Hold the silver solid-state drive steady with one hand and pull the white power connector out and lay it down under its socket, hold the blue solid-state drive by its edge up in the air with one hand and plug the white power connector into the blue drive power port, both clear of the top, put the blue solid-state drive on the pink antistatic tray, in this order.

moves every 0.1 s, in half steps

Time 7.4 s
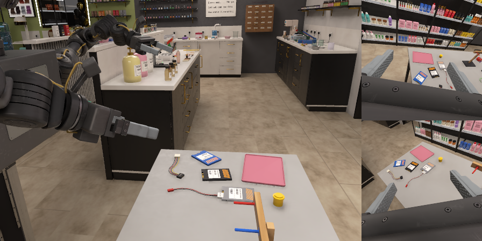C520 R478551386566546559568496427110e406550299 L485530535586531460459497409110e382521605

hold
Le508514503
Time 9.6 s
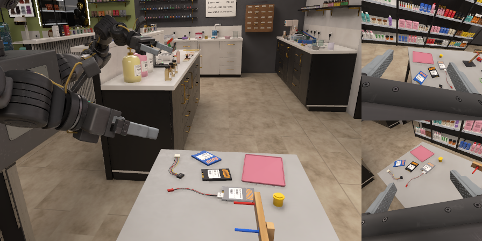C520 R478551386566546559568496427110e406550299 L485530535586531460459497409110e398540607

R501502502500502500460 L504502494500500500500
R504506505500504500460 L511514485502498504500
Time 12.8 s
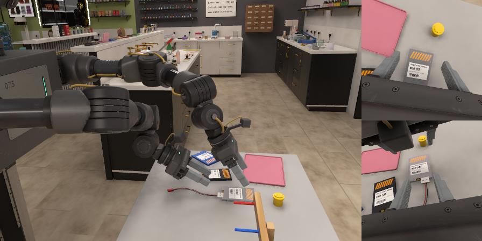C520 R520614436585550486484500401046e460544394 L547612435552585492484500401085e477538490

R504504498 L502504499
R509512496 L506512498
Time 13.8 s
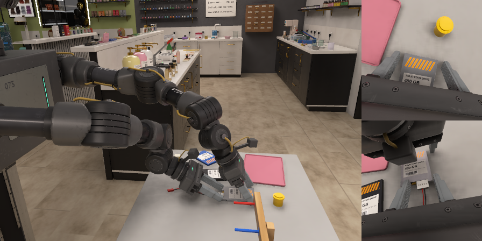C520 R529626434585550486484500401046e459552393 L552627433552585492484500401085e474550481

hold
L500498500
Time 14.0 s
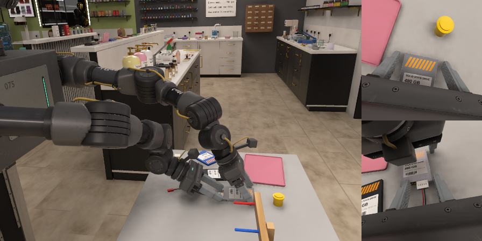C520 R529626434585550486484500401046e459552393 L552627433552585492484500401085e474550481

hold
R497500499500500500460 L500498500500500500460
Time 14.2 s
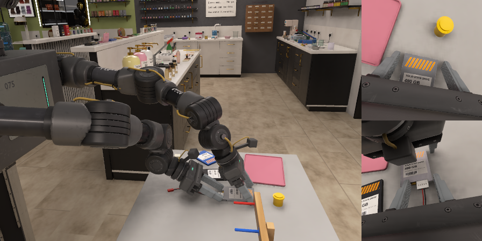C520 R529626434585550486484500401046e459552392 L552627433553585492484500401085e474550481

R497500499500500500460 L500500500500500500460
R498500501500500500460 L501500502500500500460
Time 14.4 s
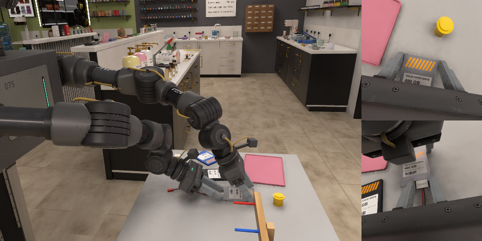C520 R529626434585550486484500401024e459552392 L552627433553585492484500401069e474550481

R501500502500500500471 L500502500500500500460
R500500500 L500502500500500500490
L500502500500502500490
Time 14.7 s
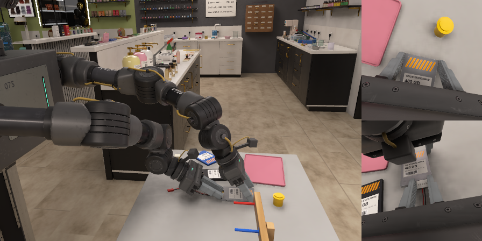C520 R529626434585550486484500401023e459552392 L552627433553585492484500401069e474550481

L500502500500502500490
hold
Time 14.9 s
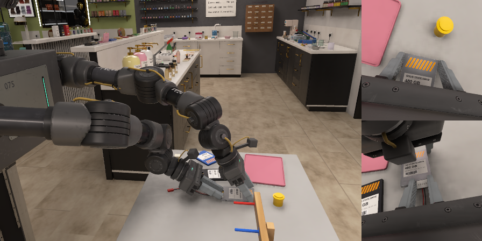C520 R529626434586550486484500401023e459552392 L552627433553585491484500401069e474550481

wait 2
R497500499
R496500500
R490500502
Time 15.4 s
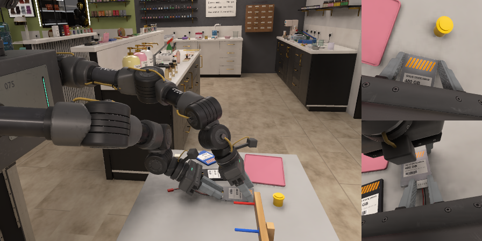C520 R529626434586550486484500401023e459552392 L552627433552585491484500401069e474550481

R484498503 L503502501500500500500
R478498505
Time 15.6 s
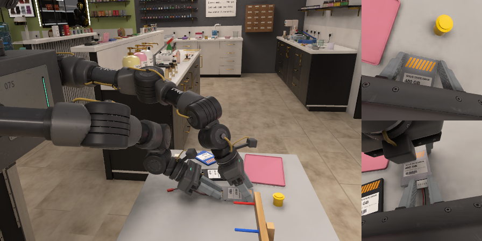C520 R528626434586549486484500401023e459552392 L551627433552585491483500401069e474550481

R470498506
R466500506 L505502502
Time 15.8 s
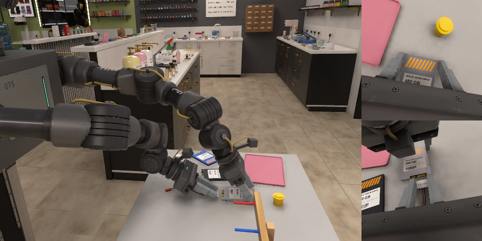C520 R524626435586550486484500401023e459553392 L552627433553585491484500401069e474550481

R466500506
R475502507
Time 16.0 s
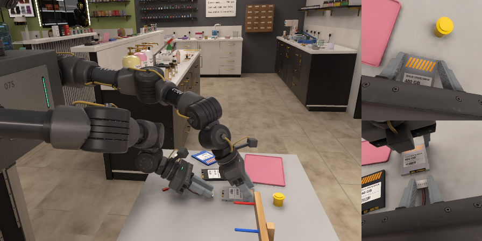C520 R521626435585550486484500401023e459554392 L552627433553584491484500401069e474550481

R488504503
R496504502
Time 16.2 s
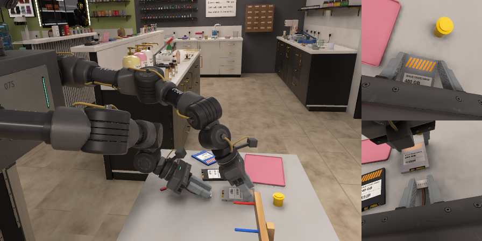C520 R520626435585550486484500401023e459555392 L552627433553584491484500401069e474550481

hold
hold
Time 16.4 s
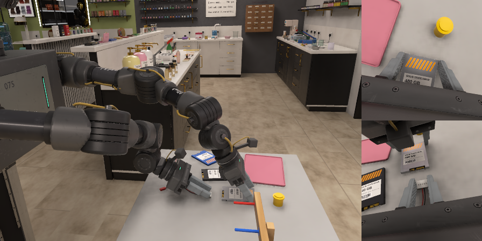C520 R520626435586550486484500401023e459555392 L552627433553584491484500401069e474550481

hold
hold
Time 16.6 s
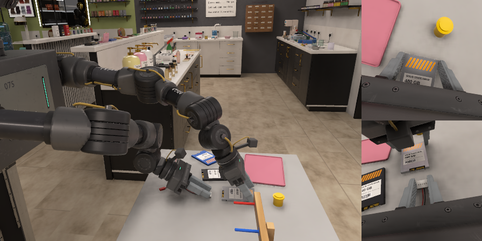C520 R520626435586550486484500401023e459555392 L552627433553584491484500401069e474550481

hold
hold
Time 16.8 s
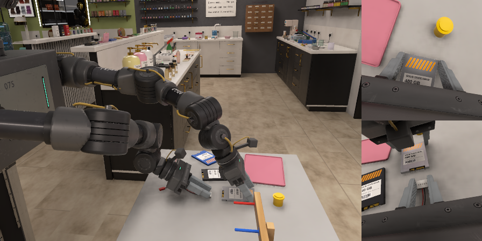C520 R520626435586550486484500401023e459555392 L552627433553584491484500401069e474550481

hold
hold
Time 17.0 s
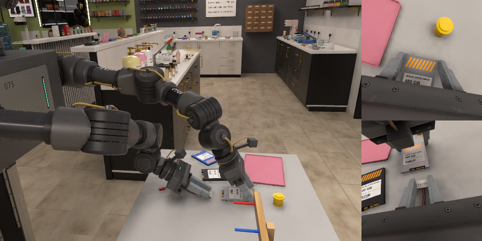C520 R520626435586550486484500401023e459555392 L552627433553584491484500401069e474550481

R498500501500500500523 L500502500501500502517
hold
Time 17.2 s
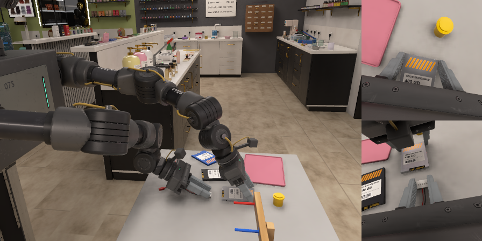C520 R520626435586550486484500401023e459555392 L552627433552585491484500401073e474550481

hold
hold
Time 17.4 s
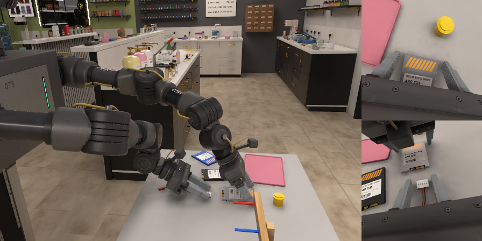C520 R520626435586550486484500401045e459556392 L552627433552585491484500401086e474551481

R502500499
hold
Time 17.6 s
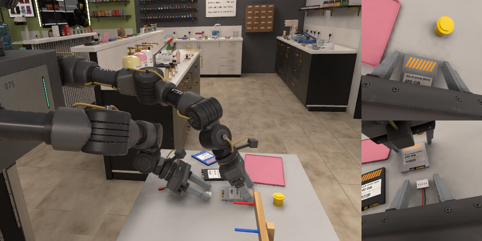C520 R520626435586550486484500401046e459555392 L552627433552585491484500401086e474551480

R500498500 L498496501
R496494502 L498486501
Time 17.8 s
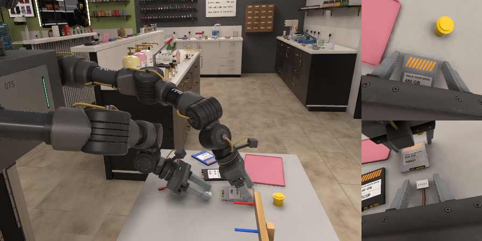C520 R520626435586550486484500401046e459555392 L552627433552585492484500401086e474550481

R492486501 L498472505500502500500
R484472503 L490452524500508500500
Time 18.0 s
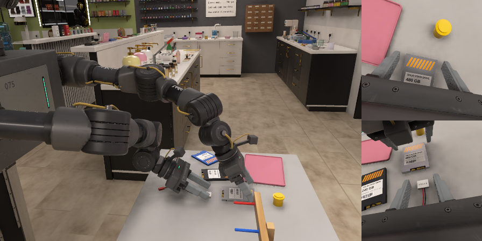C520 R519625435586550486484500401046e459555392 L552624434552585491483500402086e475548482

R477460503e501484506 L480440545500516500500
R472450505e503464518 L470450573501526502500
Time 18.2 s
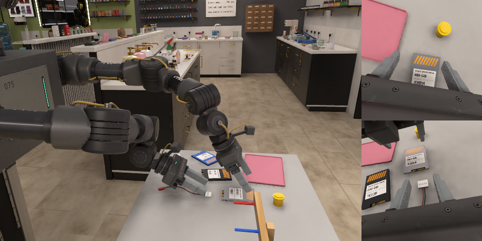C520 R516620436586550486484500401046e459554392 L550617439552585488476501403086e478543492

R471448508e505428542 L459470593500534504500
R478460505e498424546 L453486605500538504500
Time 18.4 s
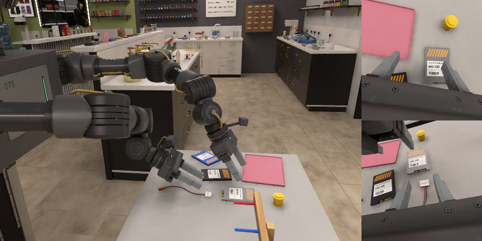C520 R513615437586550487484501401046e459548395 L545615449549585482464501407086e480539507

R487474501e500444535 L450490606502540504500
Re496474517 L451494605502540504500
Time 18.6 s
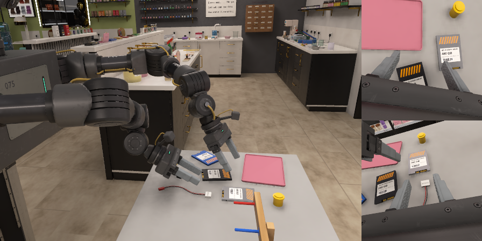C520 R512613437586550486484500401046e459541399 L540614460545586476452501413086e479536523

R498496496 L451494604502540504500
L451494604502540504500
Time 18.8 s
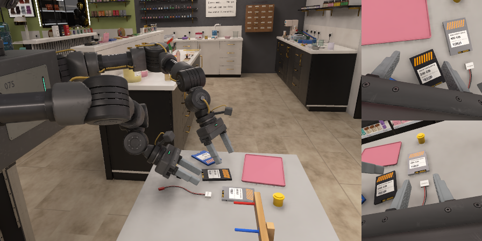C520 R512613436586550486484500401046e459540400 L536613470541586470440501420086e477535537

L451494605502540504500
L454496600502538504500
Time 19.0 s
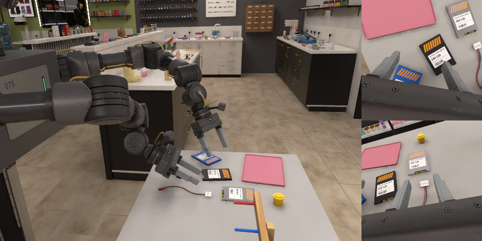C520 R512613437586550486484500401046e459540400 L531612481536587466430501429086e472534550

L458498590500534504500e457490583
L470504563499524503500
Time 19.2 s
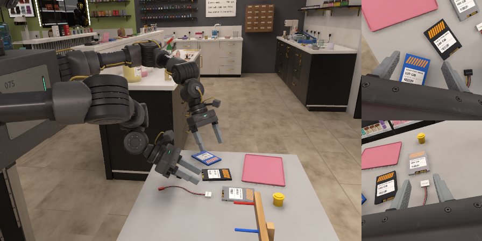C520 R512613437586550486484500401046e459540400 L527612490531587462422500437086e468533559

L484510535501512502500
L492510512
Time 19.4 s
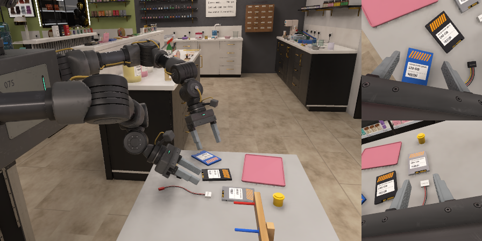C520 R512613437586550486484500401046e459540400 L525613492529587461420500439086e466533563

L497504503500502500500
hold
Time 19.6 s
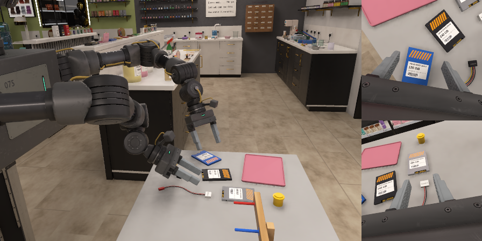C520 R512613436586550486484500401046e459540400 L525614493529587461420500440086e465533563

L500500500
hold
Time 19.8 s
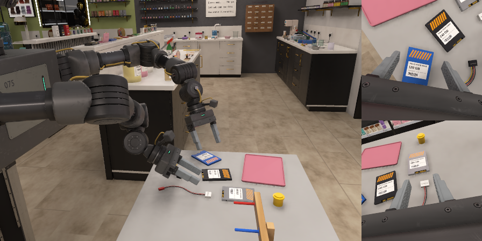C520 R512613437586550486484500401046e459540400 L525614493529587461420500440086e465534563

L501502497
L501506497
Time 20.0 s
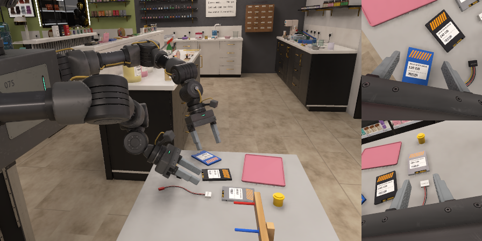C520 R512613437586550486484500401046e459540400 L525614492529587461420500440086e465534563

L504518494
L508534488
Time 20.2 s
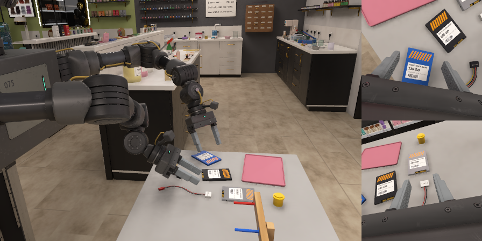C520 R512613437586550486484500401046e459540400 L526616492529587461420500440086e466534563

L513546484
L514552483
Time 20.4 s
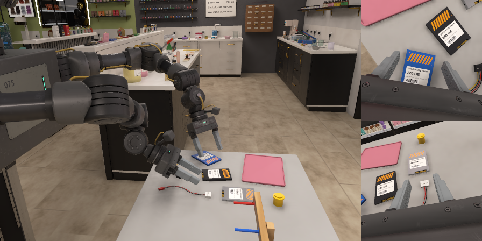C520 R512613437586550486484500401046e459540400 L527621490529587461420500440086e467537560

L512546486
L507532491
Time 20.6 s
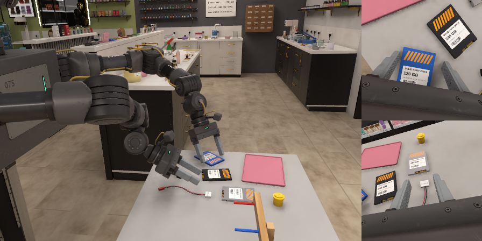C520 R512613437586550486484500401046e459540400 L529626489529587461420500440086e469541558

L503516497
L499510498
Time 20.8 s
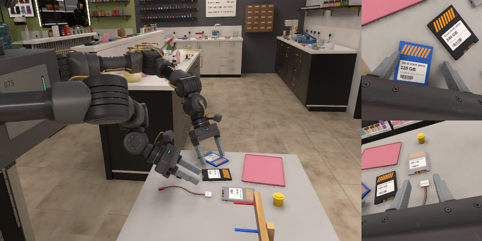C520 R512613437586550486484500401046e459540400 L529626488530587461420501440086e469541557

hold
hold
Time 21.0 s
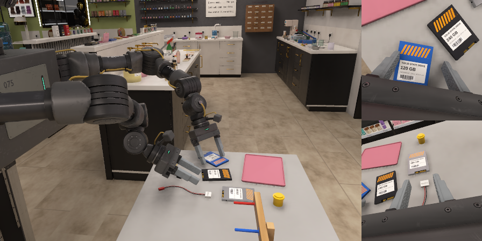C520 R512613437586550486484500401046e459540400 L529626488531587461420501440086e469542557

R504506498 L498498501
R508512499e501498506 L500486500
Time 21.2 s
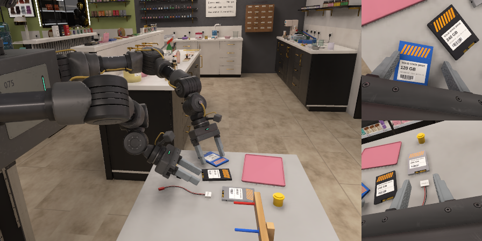C520 R512614436586550486484500401046e459540400 L529626488530587461420501440086e469541557

R516528497500502500500 L513480495499498503500
R523540497 L526480489499496503500
